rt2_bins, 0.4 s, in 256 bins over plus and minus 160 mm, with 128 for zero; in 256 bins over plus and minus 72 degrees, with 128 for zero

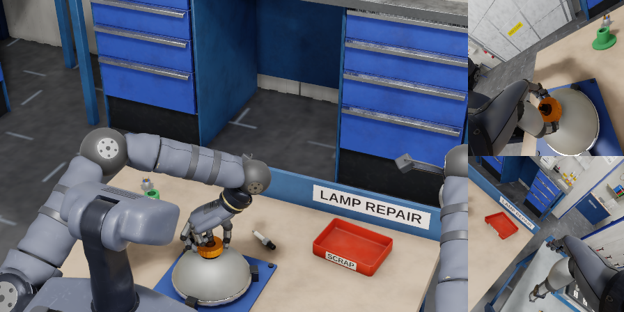R 450 -501 320, 0 0 -100, 100 0 0, 96, tips 15 -12 123, 21 106 124, 4 106 125, -13 107 122, -28 104 102. L 465 0 121, 1 0 -100, 29 -96 0, 51, tips 17 -11 124, 25 -77 125, 6 -78 125, -10 -43 56, -22 -42 51. Camera -762 -521 1251, 78 29 -56, 33 -94 -3

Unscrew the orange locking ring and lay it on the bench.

0 128 128 128 128 128 128 0 128 128 128 128 128 128 128 128 128 128 128 128 128 128 128 128 128 128 128 128 128 92 128 138 128 128 121 128 128 120 129 128 128 129 128 128 128
